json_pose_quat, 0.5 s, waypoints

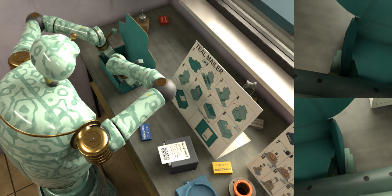R 499 18 31, 46 -9 -88, -19 -98 0, 10. L 542 238 22, 45 -8 -89, -19 -98 -1, 9. Base. Camera -88 -685 1116, 41 44 -80, 73 -68 0
{"right": {"position": [0.499, 0.018, 0.031], "rotation": [0.025, 0.966, -0.095, 0.239], "gripper": 0.010}, "left": {"position": [0.542, 0.238, 0.022], "rotation": [0.018, 0.967, -0.095, 0.234], "gripper": 0.009}, "base": [0.000, 0.000, 0.000]}

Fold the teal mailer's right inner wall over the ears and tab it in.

{"right": {"position": [0.501, 0.018, 0.008], "rotation": [0.024, 0.967, -0.094, 0.235], "gripper": 0.007}, "left": {"position": [0.544, 0.238, 0.008], "rotation": [0.021, 0.965, -0.096, 0.243], "gripper": 0.008}}
